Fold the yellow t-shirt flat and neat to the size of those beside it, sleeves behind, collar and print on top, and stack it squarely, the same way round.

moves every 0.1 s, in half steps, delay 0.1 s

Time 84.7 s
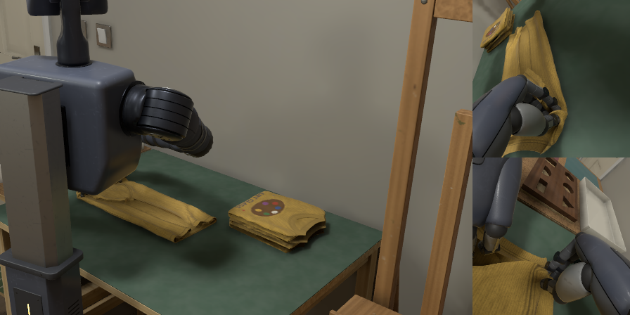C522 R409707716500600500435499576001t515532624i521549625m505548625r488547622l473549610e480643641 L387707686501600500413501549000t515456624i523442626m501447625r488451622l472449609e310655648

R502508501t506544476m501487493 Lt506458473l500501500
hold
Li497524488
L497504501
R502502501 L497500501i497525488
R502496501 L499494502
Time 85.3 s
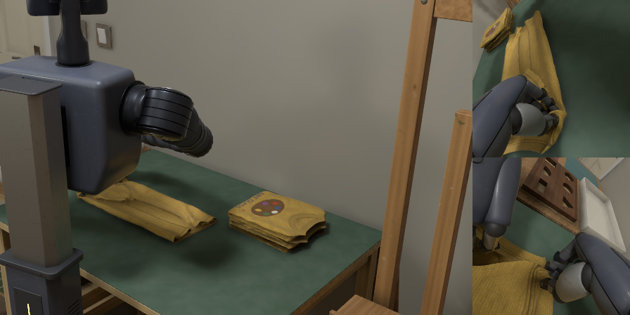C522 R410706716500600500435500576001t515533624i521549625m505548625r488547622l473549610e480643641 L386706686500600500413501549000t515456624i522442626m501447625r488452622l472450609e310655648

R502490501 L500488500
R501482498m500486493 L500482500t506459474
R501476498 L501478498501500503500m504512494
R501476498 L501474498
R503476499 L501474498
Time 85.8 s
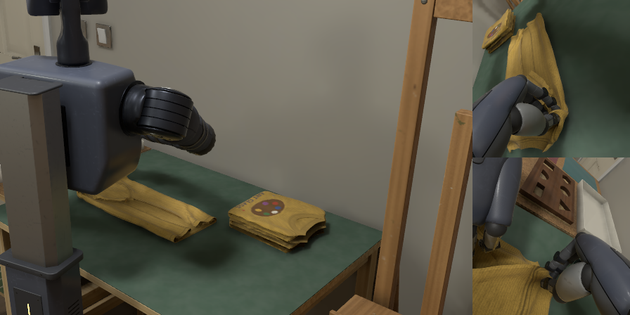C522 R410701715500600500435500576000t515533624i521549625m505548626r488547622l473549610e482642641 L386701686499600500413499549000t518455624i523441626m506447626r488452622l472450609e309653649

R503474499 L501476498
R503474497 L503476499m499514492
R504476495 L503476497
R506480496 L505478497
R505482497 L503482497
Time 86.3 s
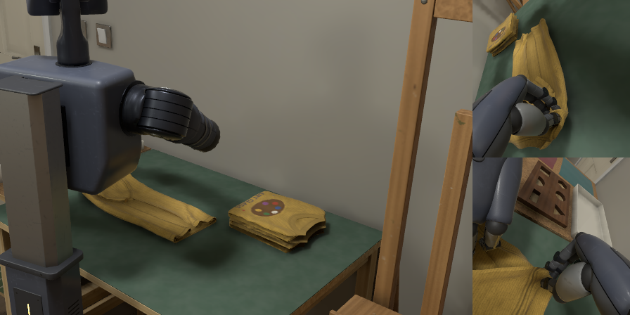C522 R411695715500600500435500576000t515533624i521549625m505548626r488547622l473549610e485639642 L387694686499600500413499549000t517455624i523441626m505447626r488452622l472450609e308651651

R503484497 L503484497
R503488497 L503488497
R503494499
hold
hold
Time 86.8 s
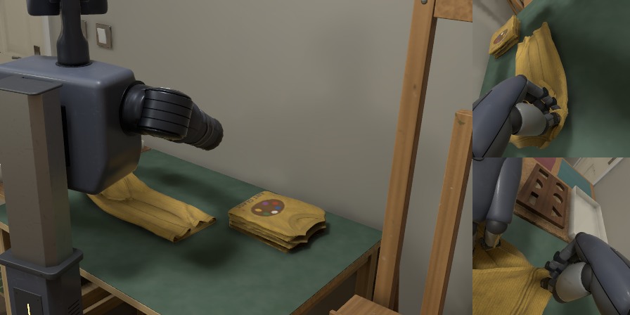C522 R411693714500600500435500576000t515533624i521549625m505548626r488547622l473549610e486638642 L388692685499600500413499549000t517455624i523441626m505447626r488452622l472450609e308651651

R500490500e504484508 L500492500
R501480498e506476513 L503482499
R503474499e511470512 L503474497
R503472497498500499500e512474508 L504470495
R506466496e513478504 L506466496
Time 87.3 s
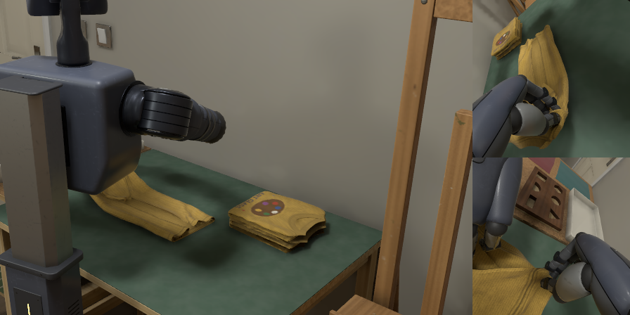C522 R412687714500600500435500576000t515533624i521549625m505548626r488547622l473549610e489633644 L388687685499600500413499549000t517455624i523441626m505447626r488452622l472450609e308650653

R507464492 L508464494
R509462490 L511462491
R514462490 L512462489498500499500
R515460488 L515462488
R515462486 L515464486
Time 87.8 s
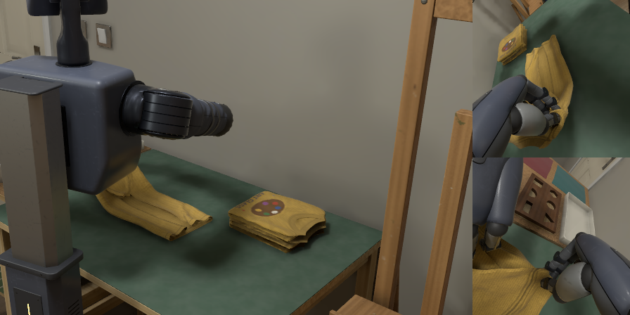C522 R415676711500600500435500576000t515533624i521549625m505548626r488547622l473549610e494628644 L392676682500600500413500549000t517455624i523441626m505447626r488452622l472450609e309648656

R520462484 L521462482
R524462478 L526462479
R530464474 L532464475
R535466471 L535468470
R537472470 L535474470
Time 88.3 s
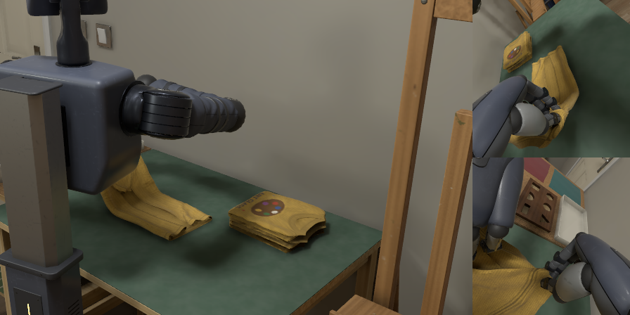C522 R423666704500600500435500576000t515533624i521549625m505548626r488547622l473549610e504624641 L400666675500600500413500549000t517455624i523441626m505447626r488452622l472450609e314649661

R535480470e542486480 L535480470
R535488470500498500500e542496476 L535486470502500501500
R535492471503498503500e539510471 L535492471504500501500
R535496471503500503500e538514468 L535494471503500503500
R533498471503500503500e536512468 L533496471503500505500
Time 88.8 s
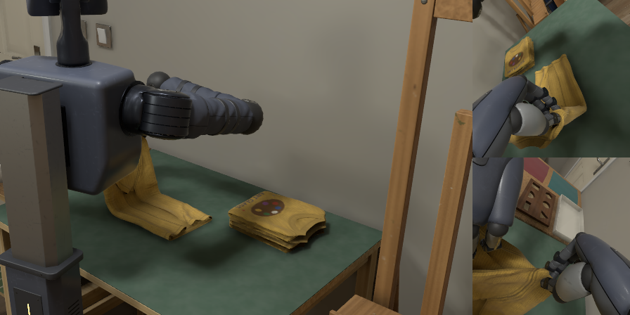C522 R432664697498600502435498576000t515534624i521549625m505548626r488547622l473549610e515625634 L408664668498600502413497550000t517455624i523441626m505447626r488452622l472450609e323653667

R532496475503500505500 L530498472503500503500
R529498476503500505500t506543476 L529498476503500503500
R527500477 L527498477503500503500
R523498480501500503500 L524498478
R520498484501500503500 L521498482501500503500
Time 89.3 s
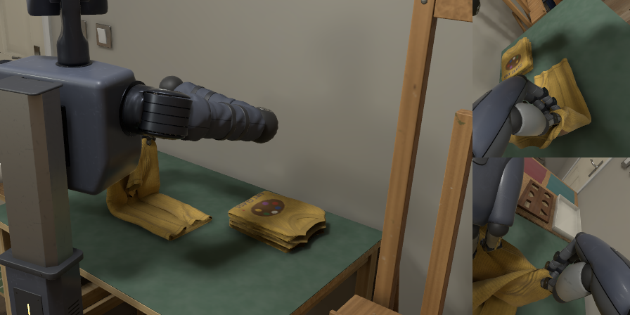C522 R439663691495600504435493576000t515534624i522550625m505548626r488547622l473549610e524626626 L416663662495600504413493549000t517455624i523441626m505447626r488452622l472450609e333655671

R515500486501500503500m501486491 L517500487501500503500
R509500490 L509500492
R503500497
hold
hold
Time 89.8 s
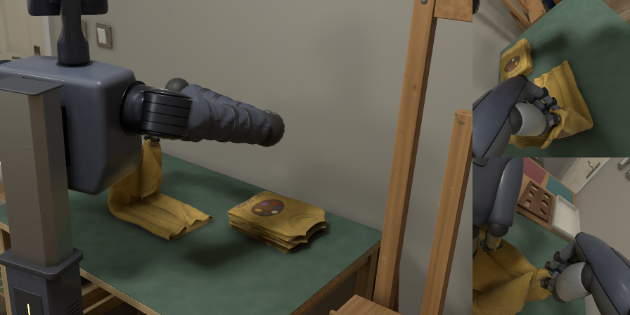C522 R441663689493600505435492576000t515534624i522550625m503548626r488547622l473549610e526627623 L418663660494600505413492549000t517455624i523441626m505447626r488452622l472450609e336656672

hold
hold
hold
hold
hold
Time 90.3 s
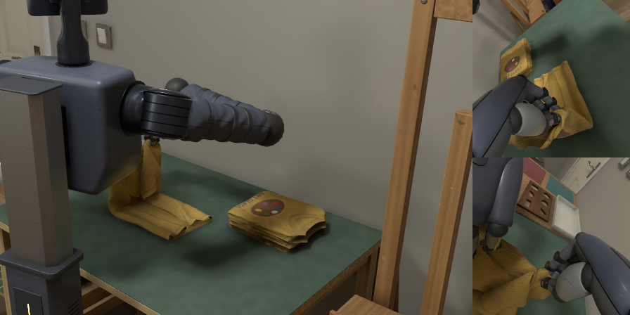C522 R441663689494600505435492576000t515534624i522550625m503548626r488547622l473549610e526627623 L418663660494600505413492549000t517455624i523441626m505447626r488452622l472450609e336656672

hold
hold
hold
hold
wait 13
R508502494502500501500 L506502494501500503500
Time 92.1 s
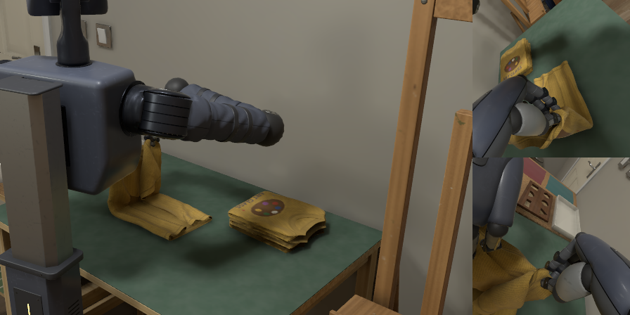C522 R442663689493600505435492576000t515534624i522550625m503548626r488547622l473549610e526627623 L418663660494600505413492549000t517455624i523441626m505447626r488452622l472450609e336656672

R515504488504500501500 L515502488503500503500
R520504485503500503500 L520504484503500503500
R523506482503500505500 L521506482503500503500
R526508479503500505500 L524508478505500504500
R526510479505500504500 L527510477504500506500e539502511
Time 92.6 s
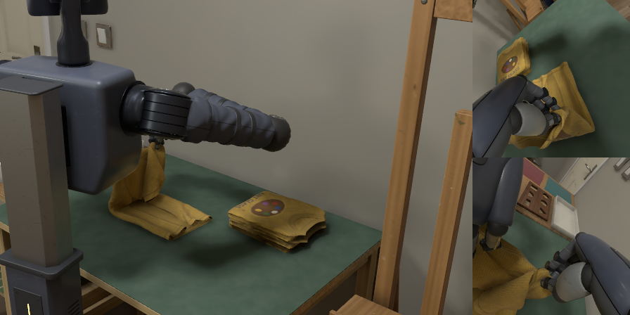C522 R447665685490599508436488576000t515534624i522550626m503548626r488547622l473549610e531629615 L423665656490599508414488549000t517455624i523441626m505447626r488452622l472450609e344658673

R528512478504500506500 L527512475504500506500e537494516
R532514475504500506500 L530514474504500506500e540498513
R534516473506500506500 L530516472506500506500
R534520473506500506500 L530518472506500506500
R532522473506500508500 L533520471506500506500e544498506
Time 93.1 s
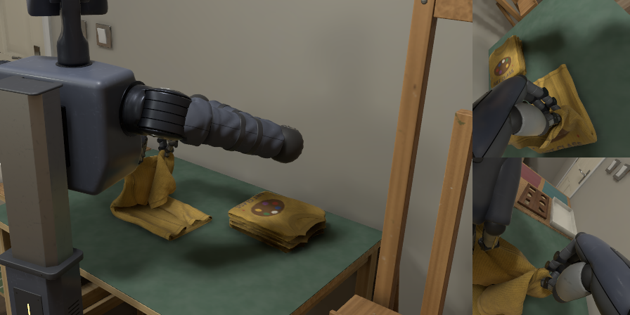C522 R455669678485598513437480575000t515534624i522550626m503548626r488547622l473549610e538631601 L431669649484598513415480548000t517455624i523441626m505447626r488452622l472450609e356659676

R532522475506500508500 L532522473506500506500e542488514
R532524475506500506500 L532524475506500506500e544494506
R532528473506500506500 L530528472506500508500
R530532474506500508500 L530532472508500509500
R529536476506500508500m502486492 L530534474508500509500
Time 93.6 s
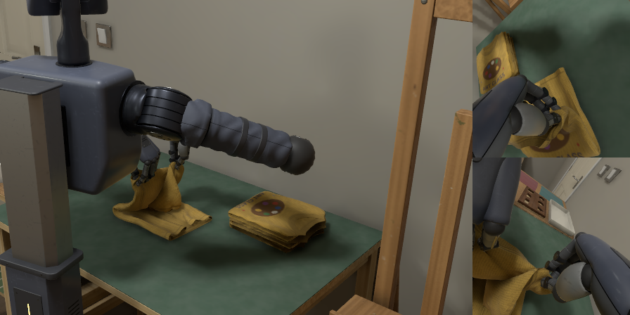C522 R464677671477595519438470573000t515535624i522550626m503548626r488547622l473549610e543631586 L441677641476595520417469547000t517455624i523441626m505447626r488452622l472450609e369658676

R529538476506500506500 L527536475508500509500
R527538477506500506500 L527538477508500509500e539498496
R523536480504500508500 L524536478508500507500e537486508
R523536482504500508500e506488477 L523534480506500506500e534480511
R522536484504502506500e504490480 L520534484504500506500e531482508
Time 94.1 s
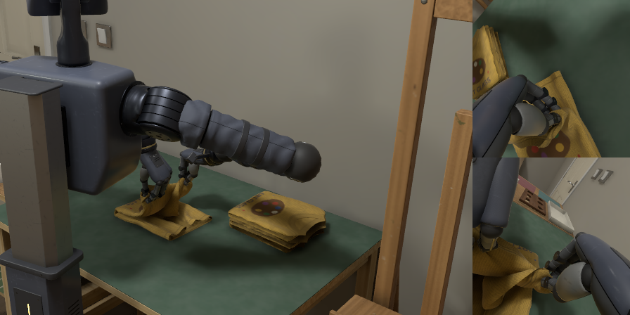C522 R471687665471593524441463571000t515535624i522550626m504549626r488547622l473549610e545630576 L447687635468591527420459544000t517455624i523441626m505447626r488452622l472450609e380657676

R520534484503500503500 L518534485503500503500e526494498
R516532484503500503500 L515532486503500503500e520504490
R515528488 L515530486503500503500
R512528489502500501500 L513528487503500503500
R511524491504500501500 L509524490503500503500
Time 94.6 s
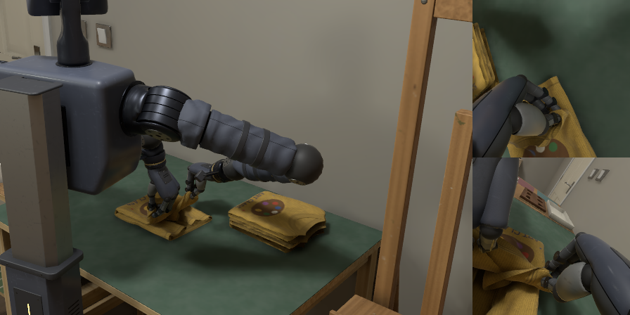C522 R475695662469591526442460571000t515535624i522551626m504549626r488547622l473549610e545631571 L451695632465589530422455543000t517455624i523441626m505447626r488452622l472450609e386657674

R509522492 L509520492
R506518494501500503500 L506516494501500503500
R503508497 L503510497
hold
R500500500
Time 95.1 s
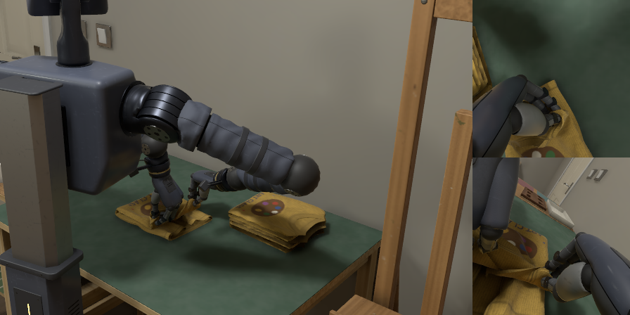C522 R477699661468590528443458570000t515535624i522551626m504549627r488547622l473549610e543635568 L453699631464588531422453542000t517455624i523441626m505447626r488452622l472450609e388658672

hold
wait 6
Rt506540479i496475487m502487492r500501500l499501500 Lt504461476i496524489m500512493r499499500l500499500
R500500500499498497500t503525489i498489494m501499496r499509501l497509501 L501500498499500497500t501479489i497512495m499501497r499491501l499492501
Rt501498499i499512500m501514499r499521502l497521501 L501498498t498511499i498492499m499484500r499477501l497480501
R502498501499500497500t500480501i499523500m501530501r500531501l501526500 L501498498497498497500t498529501i498482499m500478500r499474500l500476500
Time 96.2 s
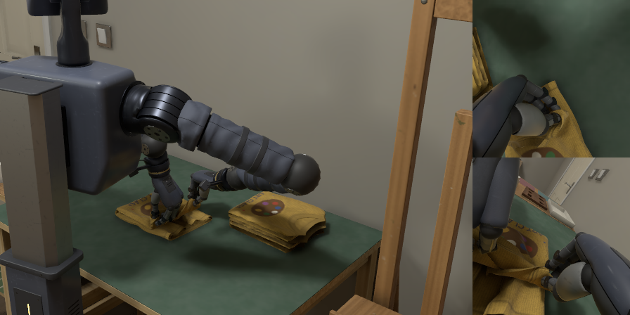C522 R477699661468591527442459570006t515536623i521557626m504558625r487561623l470564611e543635568 L453698631465589530422455543005t516458623i521438625m504439625r487437623l470436611e388658672

R503498499497500497500t500476501i500522499m500525499r501522499l502520499 L503498499497498497500t498533501i499481499m500481500r501482499
Ri500519499m500516499r501511498l502511499e508484509 L503500499497500497500t499523500m500487499r501490499l501489499
R501498498497500497500t500494500i500508499m500504499l501505499 L503500499497500497500t500507500i500496501m500494500l501494499
R503498499i500502500 L501498498497500497500m500498500
R503498499497500497500 L501498498497500497500i500501500
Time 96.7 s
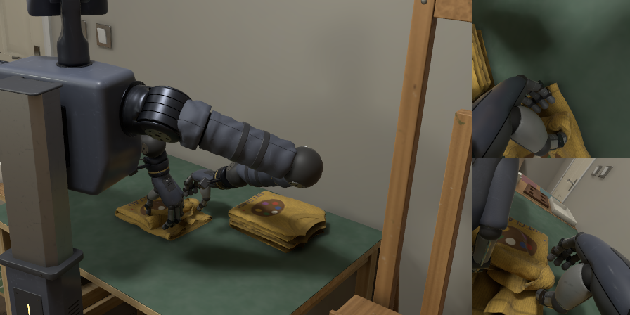C522 R477698660471592525441462571049t515515624i521579625m504578625r488578622l472580609e545631571 L453698630467591527420458543049t515485624i521421626m504422625r488422622l472420609e386659672

R501500496 L503498497497500497500t500499500
R501498498499500497500 L503498497497500495500
R501500498497500497500
R501498498 L501500498499500497500
R501498498498500499500 L501500498497500497500
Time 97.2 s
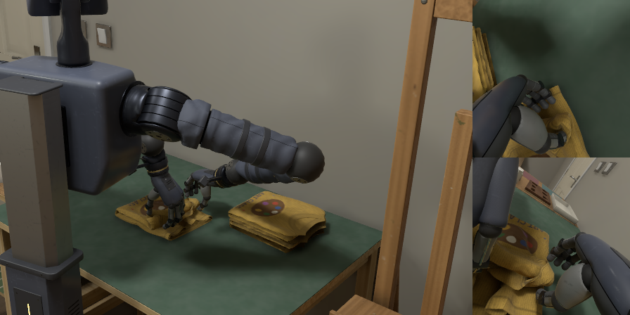C522 R478698660473594523440465572048t515515624i521578625m504578625r488578622l472580609e546629572 L454698630470592525419462544047t515484624i521422625m504422625r488422622l472420609e385659672

R501500498499500497500
R500500500 L501498498
hold
hold
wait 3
R498488499492498493500t500495500i500505500m500505500r500506500l500506500 L499490502490500491500t500505500i500495500m500495500r500494500l500494500
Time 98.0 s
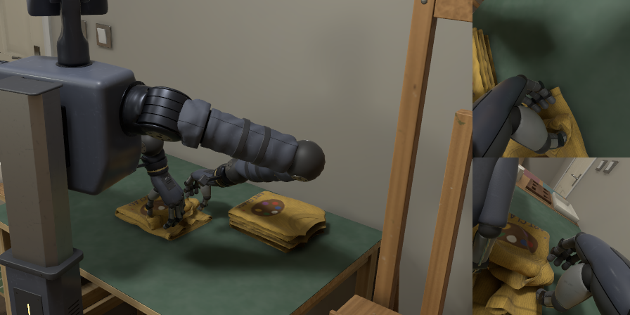C522 R478698660474594522439466572048t515515624i521578625m504578625r488578622l472580609e546628572 L454698629471593524419463545047t515484624i521422625m504422625r488422622l472420609e384659672

R496478501484498484500t500491500i500510500m500509500r500510500l501507500 L499480504483502482500t500510500i500490500m500490500r500490500l501493501
R494476504484498480500r500509500 L494478506482502477500
R494478504484498480500i500505500m500505500 L494480504482502477500i500495500
R495480503484498480500 L497482503482502479500l500498499
R497484501484498480500l500501500 L499484504482502479500
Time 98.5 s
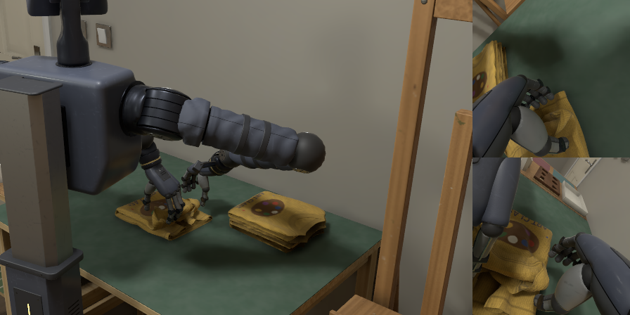C522 R477693660491599507434488574066t515507624i521588625m504587625r487588622l473587609e546625579 L454693630490599508415487550067t515494624i521412625m504412625r488412622l473413610e371661674

R496488501484498480500 L498488506482502479500
R493490502485498480500 L496492507482504479500
R488494504489498484500l499502500 L492496510485504482500l499496499
R483498507490496484500 L489498513488502485500
R479498512492496485500 L484498518488502485500
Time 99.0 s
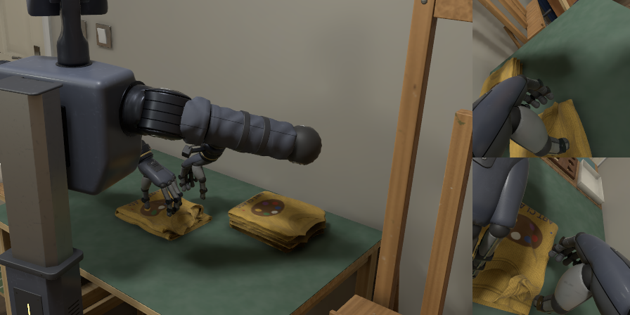C522 R476690660508600495432509573066t515506624i521588625m504588625r487588622l472590609e544624590 L454691631508599493416510553067t515494624i521412625m504412625r488412622l473411609e357661674

R474498515492496485500 L479498525488504485500
R469500517492496485500 L477500526488504485500
R469500517492496485500 L477500526488504485500
R472500514494496485500 L480500523490504486500
R478502510494498485500 L485502518491502489500
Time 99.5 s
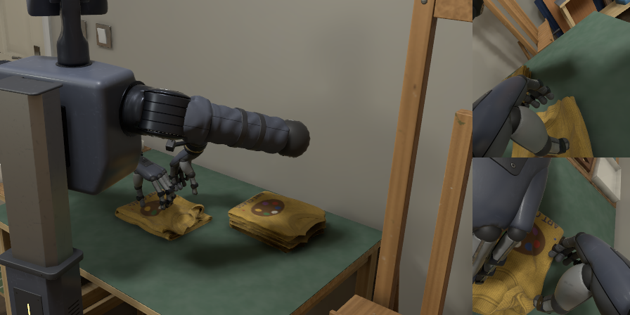C522 R469690664522597489432524569066t515506624i521588625m504588625r488588622l472590609e538626606 L448690638521596482420528554067t515494624i521412625m504412625r488412622l472410609e343658673

R483506507497498491500 L491506516494500492500
R485508506500498494500 L494510513497500497500
R486514504502500494500e487504519 L494516511497500497500
R487520502501500496500 L494520511
R489522503501500496500 L495520509498500499500
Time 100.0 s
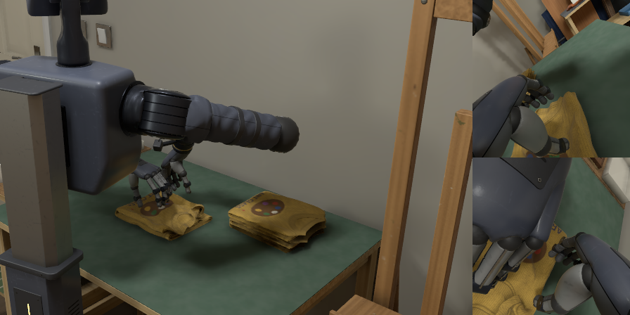C522 R465693665529595488433529569066t515506624i521588625m504588625r488588622l472590609e534627613 L446693641526594478422534553067t515494624i521412625m504412625r488412622l472410609e338657672

R491520501502500494500 L497518508499500497500
R494516500502500494500 L498516506497500497500
R494512500501498496500 L499512504
R498508499 L503506499
R505504497501500498500 L506502496
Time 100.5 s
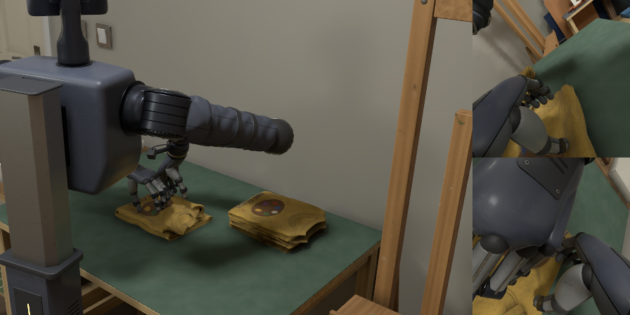C522 R463697666533594489434531568066t515506624i521588625m504588625r488588622l472590609e531630615 L446697643528593477423536552067t515494624i521412625m504412625r488412622l472410609e337658670

R511502493 L511500491
R513500487 L515500486
R515500486 L518500485
R518500485 L521500482
R518500485 L523500482
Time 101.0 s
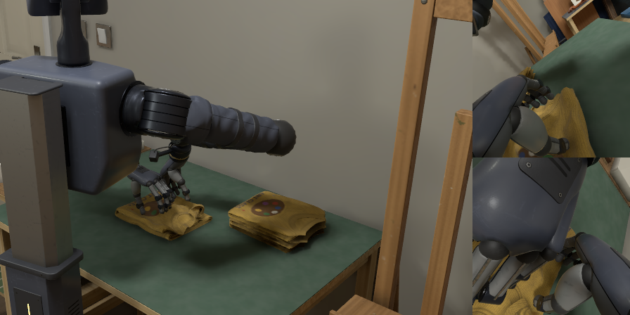C522 R466698663534594489434531569066t515506624i521588625m504588625r488588622l472590609e534629611 L450697639527593477423536552067t515494624i521412625m504412625r488412622l472410609e341660670

R518500485 L523500482
R518502485 L521500482
R518500485 L518500483
R518500485 L516500484
R517498487497500501500 L515500486
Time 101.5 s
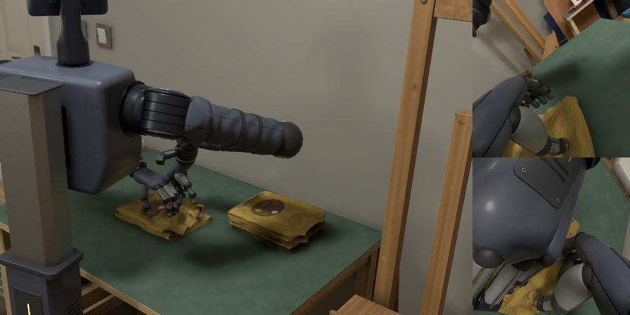C522 R471698659533594490434531569066t515506624i521588625m504588625r488588622l472590609e538628605 L456697635527593477422536552067t515494624i521412625m504412625r488412622l472410609e347663669

R517498487 L517500487
R517498487497500501500 L517500487
R519500487497500501500 L515498486
R519498487497502501500 L515500486
R517498487497502503500 L515500486
